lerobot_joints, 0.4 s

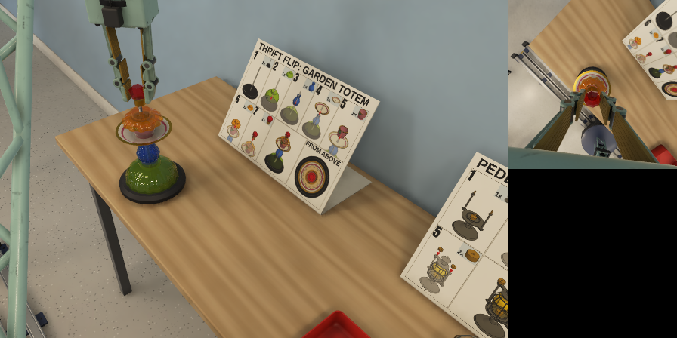R joints -26 45 89 0 47 -165, 805 372 277, 0 0 -100, 18 -98 0, 38. Torso joints 228. Base. Camera 41 -187 807, 72 26 -64, 35 -94 1
{"j1.pos": -25.6, "j2.pos": 44.6, "j3.pos": 89.0, "j4.pos": 0.0, "j5.pos": 46.5, "j6.pos": -164.9, "grip.pos": 21, "t1.pos": 227.9, "forward.pos": 0.0, "left.pos": 0.0, "turn_left.pos": 0.0}

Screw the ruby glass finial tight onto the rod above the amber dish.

{"j1.pos": -25.7, "j2.pos": 45.1, "j3.pos": 89.1, "j4.pos": 0.0, "j5.pos": 45.9, "j6.pos": -164.8, "grip.pos": 0, "t1.pos": 227.9, "forward.pos": 0.0, "left.pos": 0.0, "turn_left.pos": 0.0}
